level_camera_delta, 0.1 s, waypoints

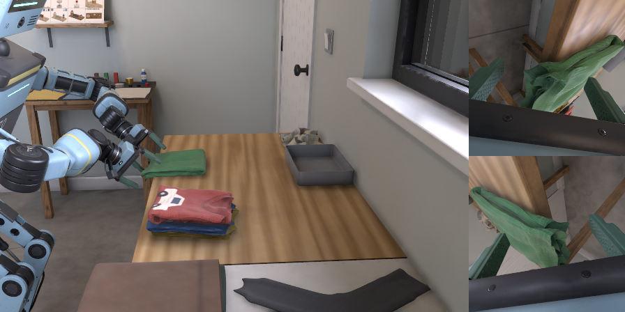R -295 592 1384, 66 63 40, -68 73 -3, 108. L -298 593 1521, 71 63 -31, 68 -73 5, 108. Base. Camera 602, 0 36 93, 100 0 0

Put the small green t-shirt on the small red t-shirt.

R521504502501500498500 L521504501500500499500 B501499500
